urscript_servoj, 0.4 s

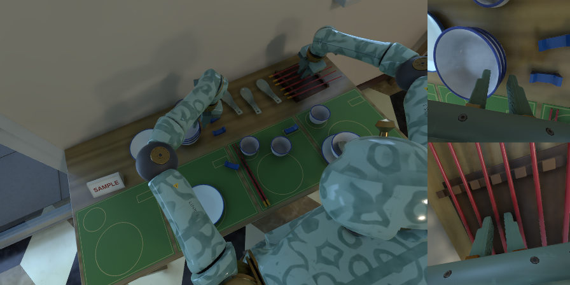R joints 120 39 -117 61 124 -76 131, 719 -360 29, 21 -1 -98, -98 0 -21, 18. L joints 127 14 -114 73 -118 109 5, 647 147 86, 7 32 -94, -25 -91 -33, 26. Torso joints 135. Base. Camera 212 209 784, 44 -10 -89, -40 -91 -9
servoj([2.0967, 0.6815, -2.0491, 1.0654, 2.1699, -1.3283, 2.2802]) # right
rq_move(213) # right
servoj([2.2080, 0.2431, -1.9843, 1.2780, -2.0575, 1.9013, 0.0882]) # left
rq_move(195) # left
set_torso([0.135])
set_base([0.000, 0.000, 0.0000])

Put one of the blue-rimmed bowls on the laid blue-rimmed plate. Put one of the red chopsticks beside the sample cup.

servoj([2.0956, 0.6827, -2.0464, 1.0651, 2.1711, -1.3303, 2.2706]) # right
rq_move(255) # right
servoj([2.2085, 0.2431, -1.9844, 1.2780, -2.0567, 1.9023, 0.0872]) # left
rq_move(255) # left
set_base([0.000, 0.000, -0.0004])
